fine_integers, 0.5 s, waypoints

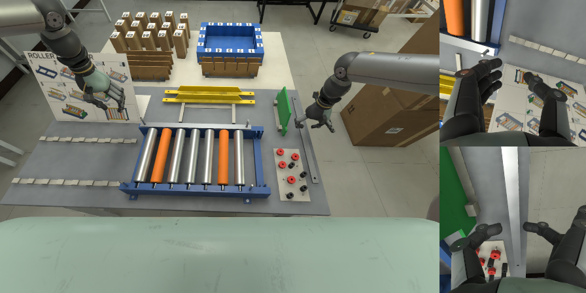R 580 -389 51, 0 -1 -100, -3 -100 1, 33, tips 0 -26 129, 23 103 129, 0 24 130, -23 103 129. L 573 402 199, 0 0 -100, -18 98 0, 38, tips 0 29 145, 23 -27 147, 0 -27 147, -23 -27 146. Base. Head 0 60. Camera 123 0 680, 50 0 -87, 0 -100 0
58000,-38857,5103,31335,-435,-40,3274,0,-2633,12908,2303,10306,12873,0,2411,13032,-2303,10308,12871,57296,40228,19936,-2810,31287,9,3785,0,2855,14511,2303,-2696,14699,0,-2699,14699,-2303,-2695,14650,0,0,0,16,10472

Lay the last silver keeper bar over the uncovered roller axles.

58113,-39061,-59,31424,-439,-53,3269,0,-2514,12898,2303,10322,12842,0,2441,13043,-2303,10324,12840,57304,40214,19937,-2825,31302,-3,3850,0,2829,14499,2303,-2732,14693,0,-2735,14693,-2303,-2687,14644,3,-3,-5,21,10473
